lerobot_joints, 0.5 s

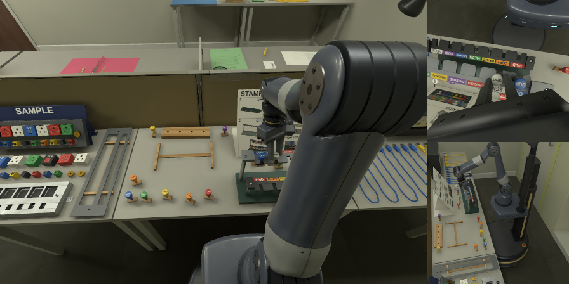R joints 7 25 94 -11 78 -29, 395 -81 193, -31 -15 -94, -44 90 0, 26. Torso joints 416. Head -3 50. Camera 18 149 717, 64 -3 -77, -5 -100 0
{"j1.pos": 6.8, "j2.pos": 25.0, "j3.pos": 94.2, "j4.pos": -11.0, "j5.pos": 77.8, "j6.pos": -28.7, "grip.pos": 24, "t1.pos": 415.8, "pan.pos": -2.9, "tilt.pos": 49.9}

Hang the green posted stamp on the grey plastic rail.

{"j1.pos": 6.4, "j2.pos": 23.2, "j3.pos": 93.4, "j4.pos": -11.1, "j5.pos": 80.3, "j6.pos": -29.8, "grip.pos": 28, "t1.pos": 415.8, "pan.pos": -3.1, "tilt.pos": 50.0}
